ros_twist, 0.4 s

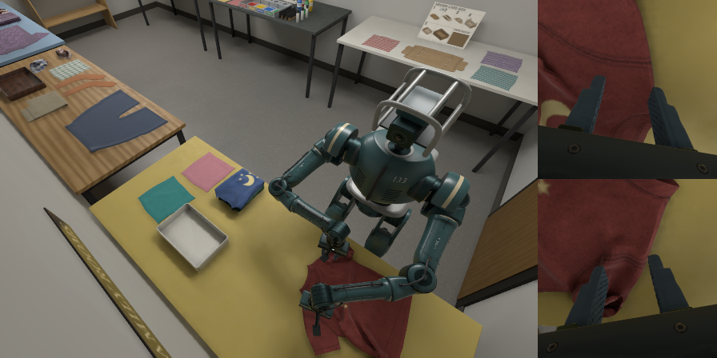R 357 -10 76, 0 0 -100, 29 -96 0, 42. L 580 61 74, 0 0 -100, 30 -95 0, 45. Base. Camera 830 83 1125, -46 -41 -78, -65 76 -2

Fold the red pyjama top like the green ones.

right_twist: {linear: {x: 0.000, y: 0.000, z: -0.047}, angular: {x: 0.00, y: 0.00, z: 0.00}}
right_gripper: {position: 0.042}
left_twist: {linear: {x: 0.000, y: 0.000, z: -0.047}, angular: {x: 0.00, y: 0.00, z: 0.00}}
left_gripper: {position: 0.045}
cmd_vel: {linear: {x: 0.000, y: 0.000}, angular: {z: 0.000}}
